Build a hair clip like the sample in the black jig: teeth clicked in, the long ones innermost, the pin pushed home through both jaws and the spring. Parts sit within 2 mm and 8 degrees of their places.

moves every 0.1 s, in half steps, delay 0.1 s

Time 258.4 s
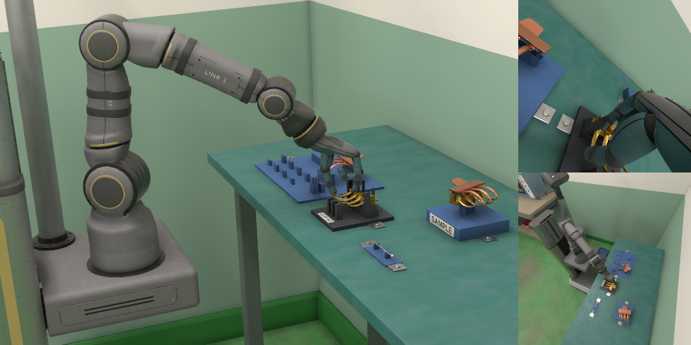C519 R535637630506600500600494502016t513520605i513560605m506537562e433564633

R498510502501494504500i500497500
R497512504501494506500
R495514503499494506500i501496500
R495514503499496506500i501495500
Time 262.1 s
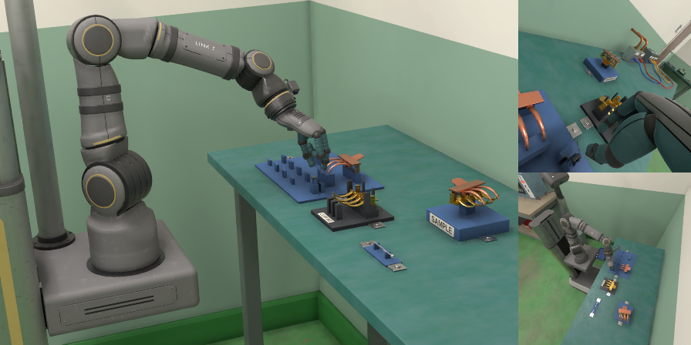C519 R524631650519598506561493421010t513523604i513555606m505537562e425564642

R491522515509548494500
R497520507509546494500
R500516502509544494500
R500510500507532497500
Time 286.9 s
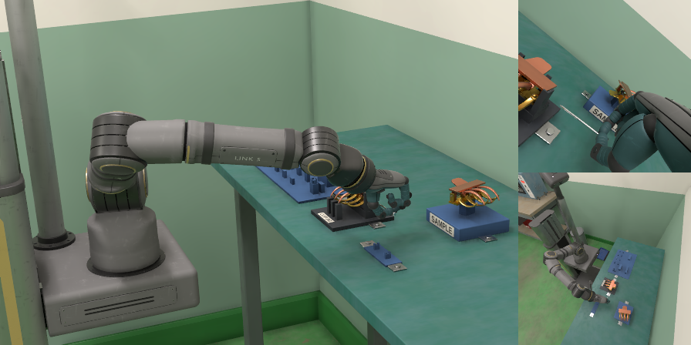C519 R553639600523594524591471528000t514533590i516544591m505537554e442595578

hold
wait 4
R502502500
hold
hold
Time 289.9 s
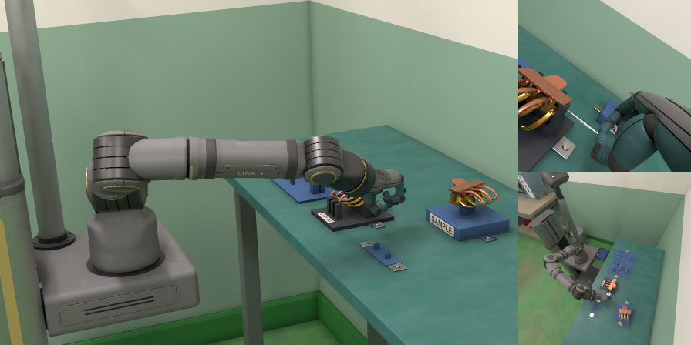C519 R552640605518592535588469536000t514533590i516544591m505537554e443601575

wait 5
R499500506
R498500512
R494500519
R494500521
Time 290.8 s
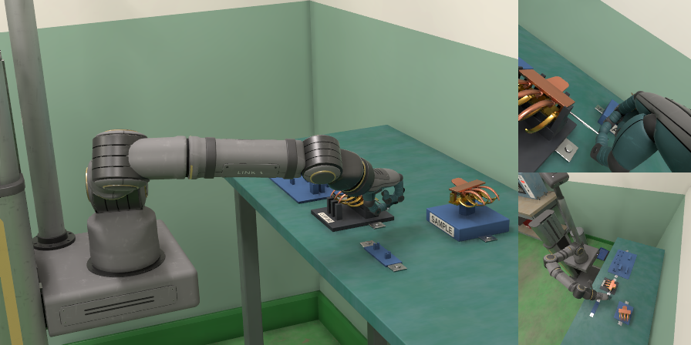C519 R551640606518592535588469536000t514533590i516544591m505537554e443601575

R492500523
R492500523
R491500525
R491500527502500502500
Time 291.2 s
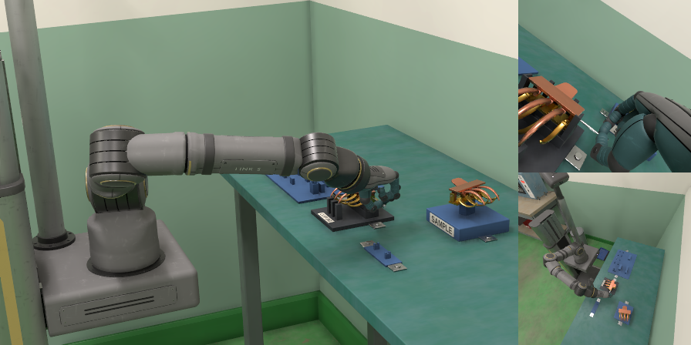C519 R550640610518592535588469536000t514533590i516544591m505537554e442599576

R491500529
R491500527
R494500519500500500500
Ri500498499
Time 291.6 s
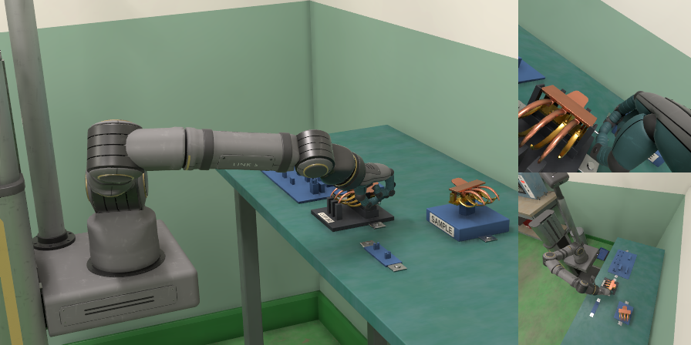C519 R548640614517592536588470535000t514533590i516544591m505537554e441597577

R499500504t500501500i500499500
Rt500499500i500501500
Rt500498500
Rt500497500i500503500
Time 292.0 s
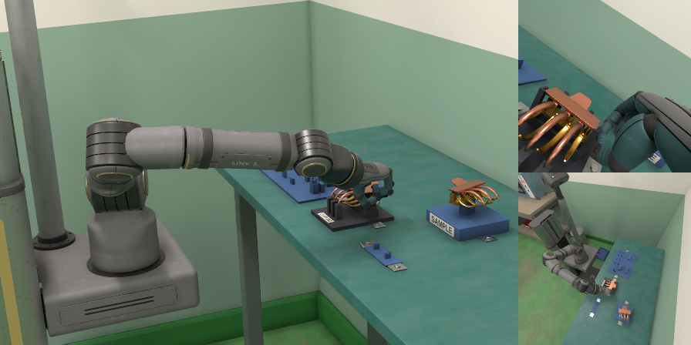C519 R548640615518592536588469535000t514533590i516544591m505537554e441597577

Rt500493500i499508500m500499502
Rt500491501i499511500m500500505
Rt500493501m500500505
Rt500497500i499505500m500500505
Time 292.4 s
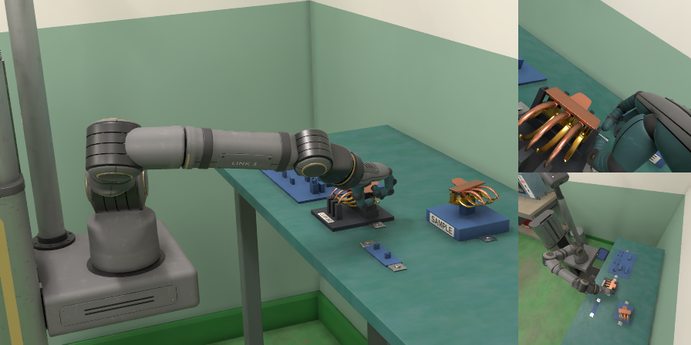C519 R548640615518592536588469535007t514525591i515553591m505536557e441597577

Rt500499500m500500504
R502500500
R503500494
R506500489498498502500
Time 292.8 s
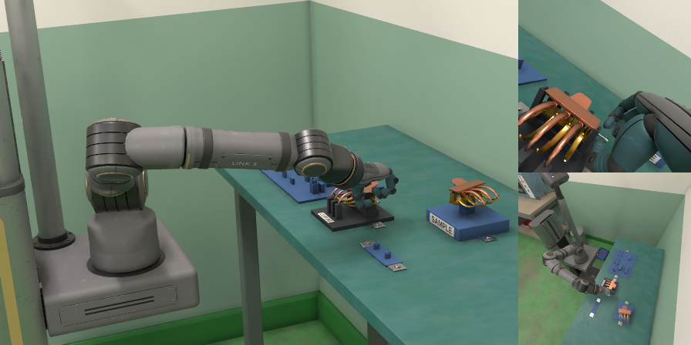C519 R548640615518592536588469535010t514523591i514556591m505536562e441597577

R510502479491490504500
R513506474484480509500
R514508470477472512500
R511510474475470514500
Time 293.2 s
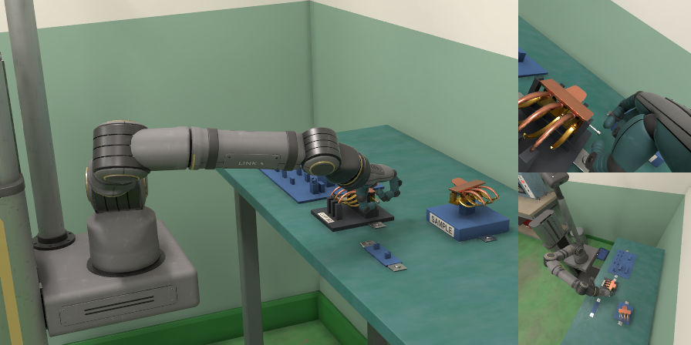C519 R549640611513594532587474543010t514523591i514556591m505536562e444598577

R508506481482478509500
hold
hold
hold
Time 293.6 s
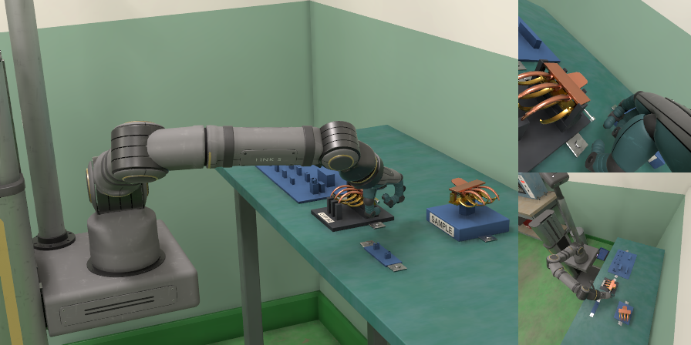C519 R550641608504597524582483555010t514523591i514556591m505536562e450599578

hold
R492500500
R482500501
R475500503
R477500506
R484500509500498500500
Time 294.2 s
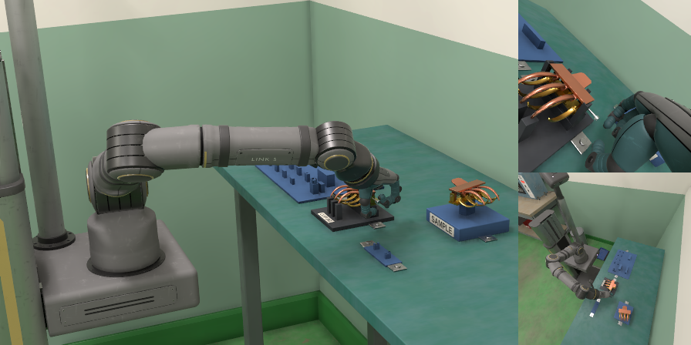C519 R548641608505597524582483555010t514523591i514556591m505536562e448598578

R492500511
R495500513
R497500514
R495500513
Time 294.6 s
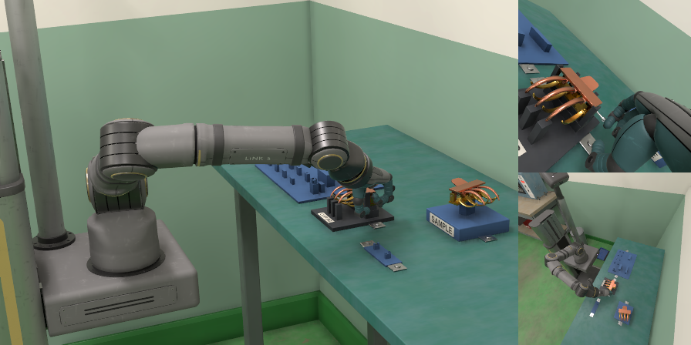C519 R546642610504597524582483555010t514523591i514556591m505536562e446597578

R495500513
R495500515
R495498515
R495498515
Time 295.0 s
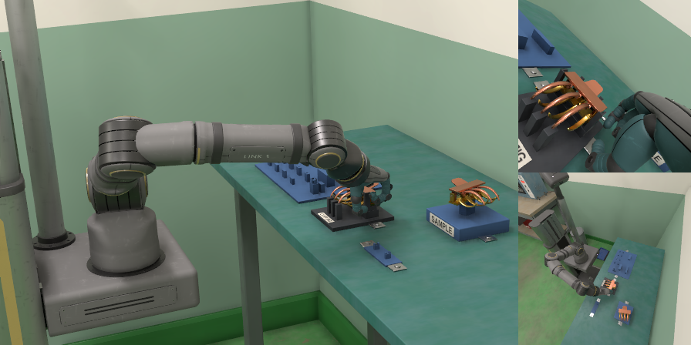C519 R545642612504597524581483555010t514523591i514556591m505536562e446596578

R496500511
R499500508
hold
hold
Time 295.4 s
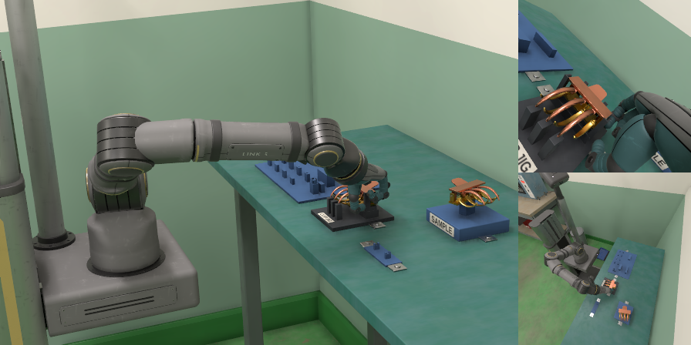C519 R544642614504597524582483555010t514523591i514556591m505536562e445596579

hold
hold
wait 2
Ri500500501
R499500504
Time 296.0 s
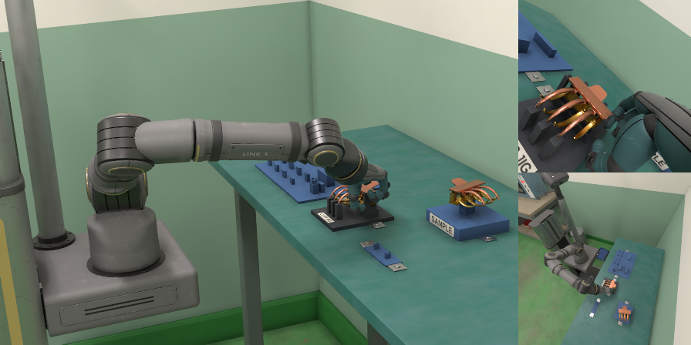C519 R544642614504597524582483555010t514523591i514556591m505536562e445595579

hold
hold
R502500498
R505500493
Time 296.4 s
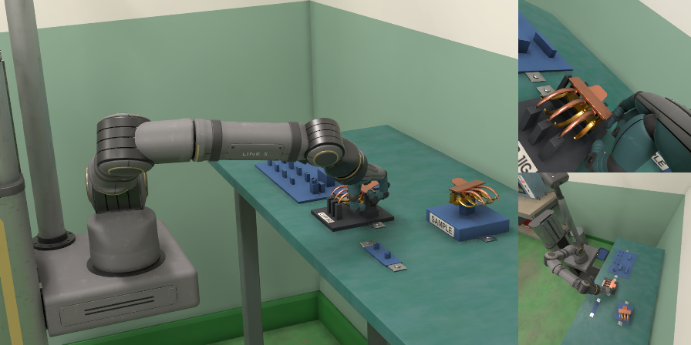C519 R544642614504597524582483555010t514523591i514556592m505536562e445595579

R510498481
R518492471
R532478461
R546464460e542516506
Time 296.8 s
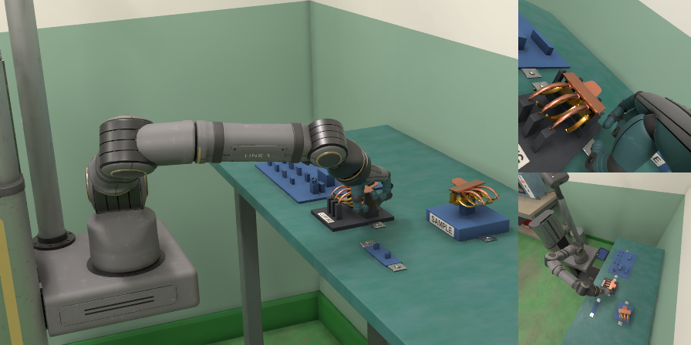C519 R546641611504597524582483555010t514523591i514556592m505536562e446596578

R554456459e553516512
R554454463e556514517
R547460468
R537466474
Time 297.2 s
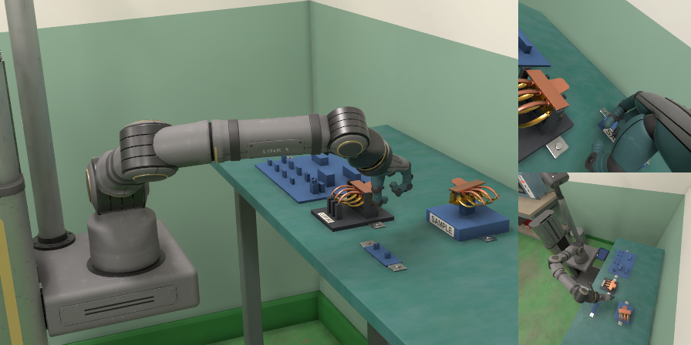C519 R554634604504597524581483555010t514523591i514556592m505536562e454599580

R525478484
hold
hold
hold
